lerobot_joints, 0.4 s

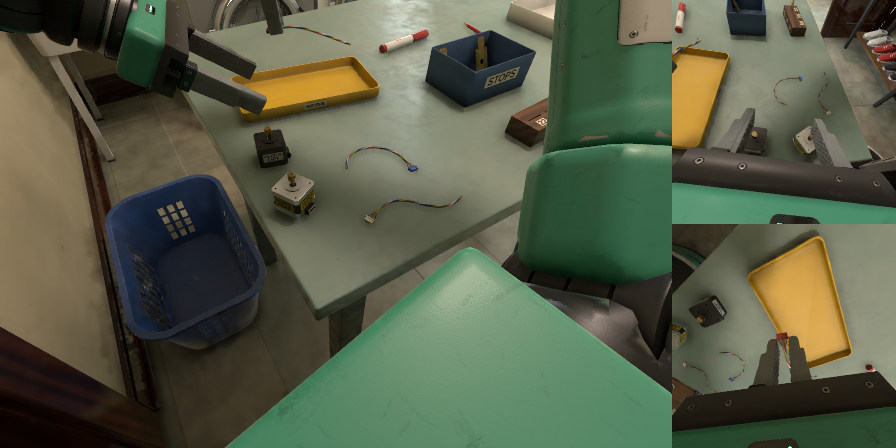R joints -39 141 46 87 124 -94 -24, 595 -337 140, -8 -10 -99, 82 -57 0, 13. L joints 138 0 -128 91 29 46 -93, 463 -214 143, -32 -75 -58, -92 40 0, 69. Torso joints 358. Camera 113 -51 345, 49 -41 -77, -64 -77 0
{"right_j1.pos": -39.4, "right_j2.pos": 140.6, "right_j3.pos": 46.1, "right_j4.pos": 86.6, "right_j5.pos": 124.1, "right_j6.pos": -93.9, "right_j7.pos": -24.1, "right_grip.pos": 12, "left_j1.pos": 138.3, "left_j2.pos": -0.2, "left_j3.pos": -128.4, "left_j4.pos": 90.8, "left_j5.pos": 28.7, "left_j6.pos": 46.5, "left_j7.pos": -92.7, "left_grip.pos": 62, "t1.pos": 358.4}

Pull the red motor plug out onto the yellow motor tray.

{"right_j1.pos": -44.2, "right_j2.pos": 143.5, "right_j3.pos": 47.0, "right_j4.pos": 78.6, "right_j5.pos": 122.3, "right_j6.pos": -95.9, "right_j7.pos": -25.1, "right_grip.pos": 0, "left_j1.pos": 139.3, "left_j2.pos": 0.2, "left_j3.pos": -128.1, "left_j4.pos": 91.3, "left_j5.pos": 28.9, "left_j6.pos": 46.9, "left_j7.pos": -92.1, "left_grip.pos": 62, "t1.pos": 357.8}
